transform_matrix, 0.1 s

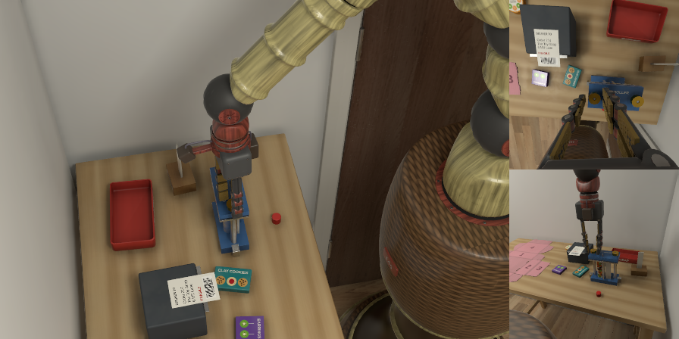R 497 -130 161, -1 0 -100, -2 -100 0, 37. Camera 749 713 1359, -21 -59 -78, -95 32 0
matrix: 1.000 -0.023 -0.009 0.497 -0.023 -1.000 0.004 -0.130 -0.009 -0.003 -1.000 0.161; gripper: 0.037

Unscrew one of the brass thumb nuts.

matrix: 1.000 -0.022 -0.006 0.497 -0.022 -1.000 0.003 -0.130 -0.006 -0.003 -1.000 0.160; gripper: 0.012
